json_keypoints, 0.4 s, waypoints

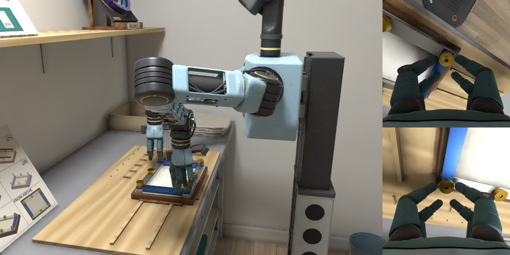R 469 -117 892, 1 0 -100, -22 98 0, 31, tips 19 -24 131, 19 23 131, -19 15 129, -19 -15 129. L 307 119 892, -1 1 -100, -48 87 1, 31, tips 19 24 131, 19 -24 131, -19 -19 130, -19 18 130. Base. Camera 56 1143 1403, 20 -94 -29, -98 -21 0
{"right": {"points": [468.3, -117.1, 1012.1, 474.6, -141.9, 892.2, 463.4, -92.0, 892.1], "thumb": [18.7, -23.9, 130.9], "index": [18.6, 23.4, 131.5], "middle": [-18.6, 14.7, 129.0], "ring": [-18.6, -15.0, 128.9]}, "left": {"points": [308.2, 118.0, 1012.1, 295.0, 141.0, 892.3, 319.7, 96.4, 891.9], "thumb": [18.8, 23.6, 131.4], "index": [18.6, -23.6, 131.3], "middle": [-18.6, -19.1, 129.6], "ring": [-18.6, 17.9, 129.7]}, "base": [0.0, 0.0, 0.000]}

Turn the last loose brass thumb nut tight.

{"right": {"points": [456.7, -103.8, 1012.4, 481.1, -112.4, 892.3, 432.1, -94.3, 892.5], "thumb": [18.7, -24.1, 130.9], "index": [18.6, 24.3, 131.4], "middle": [-18.6, 23.3, 131.0], "ring": [-18.6, -22.1, 130.9]}, "left": {"points": [293.4, 128.3, 1012.6, 266.6, 130.0, 892.7, 318.5, 126.7, 892.4], "thumb": [18.8, 24.1, 131.3], "index": [18.6, -24.5, 131.3], "middle": [-18.6, -23.0, 130.9], "ring": [-18.6, 23.3, 131.2]}, "base": [0.0, -0.1, 0.000]}
